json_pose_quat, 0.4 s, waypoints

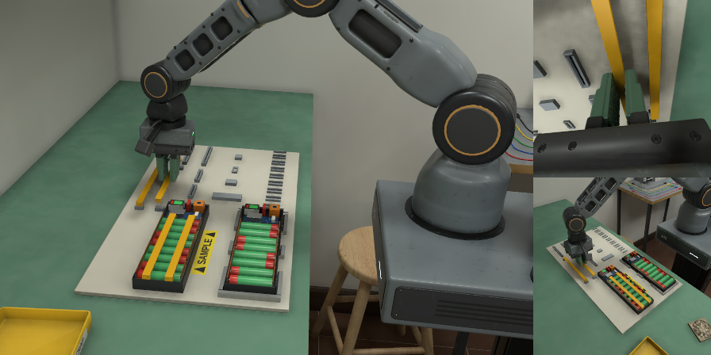R 577 -149 44, 0 0 -100, 100 4 0, 11. Base. Camera 291 849 559, 8 -89 -45, -99 -11 5
{"arm": {"position": [0.577, -0.149, 0.044], "rotation": [0.001, 0.693, 0.721, 0.000], "gripper": 0.011}, "base": [0.000, 0.000, 0.000]}

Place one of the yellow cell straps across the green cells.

{"arm": {"position": [0.531, -0.104, 0.075], "rotation": [0.002, 0.693, 0.721, -0.001], "gripper": 0.000}}
